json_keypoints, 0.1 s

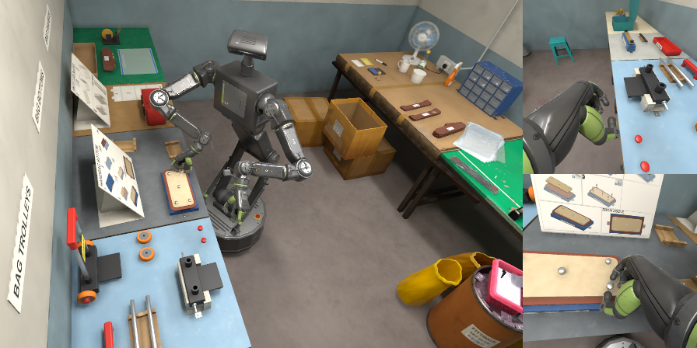R 401 -46 34, 35 29 -89, 64 -77 0, 14, tips 17 26 106, 18 67 108, 7 44 67, -10 41 60, -22 40 54. L 519 392 173, 56 -16 -82, -27 -96 1, 13, tips 18 -27 106, 17 -67 107, 6 -43 74, -10 -40 66, -21 -39 60. Base. Camera 1219 944 1332, -61 -38 -70, -64 76 15
{"right": {"points": [359.8, -81.2, 141.3, 390.4, -33.0, 34.3, 412.2, -59.3, 34.2], "thumb": [17.3, 26.2, 106.2], "index": [17.8, 67.0, 108.2], "middle": [6.8, 43.9, 66.9], "ring": [-9.5, 41.4, 60.3], "little": [-21.5, 40.5, 54.1]}, "left": {"points": [452.5, 411.0, 271.1, 514.6, 375.5, 173.4, 523.5, 407.7, 173.0], "thumb": [17.6, -26.9, 106.0], "index": [17.4, -67.4, 107.4], "middle": [6.4, -43.4, 74.4], "ring": [-9.9, -40.4, 66.1], "little": [-21.4, -38.7, 59.7]}, "base": [0.0, 0.0, 0.000]}

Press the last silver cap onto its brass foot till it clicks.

{"right": {"points": [360.0, -81.2, 141.7, 384.4, -25.5, 34.8, 418.7, -66.8, 34.7], "thumb": [15.6, 13.6, 109.7], "index": [15.2, 81.9, 109.9], "middle": [6.3, 43.9, 72.6], "ring": [-9.6, 41.5, 61.4], "little": [-21.4, 39.5, 57.6]}, "left": {"points": [452.6, 410.9, 271.1, 514.7, 375.4, 173.4, 523.7, 407.8, 173.1], "thumb": [17.5, -26.9, 106.0], "index": [17.5, -67.2, 107.3], "middle": [6.4, -43.4, 74.6], "ring": [-9.9, -40.5, 66.2], "little": [-21.2, -38.6, 59.7]}, "base": [0.1, 0.0, 0.000]}
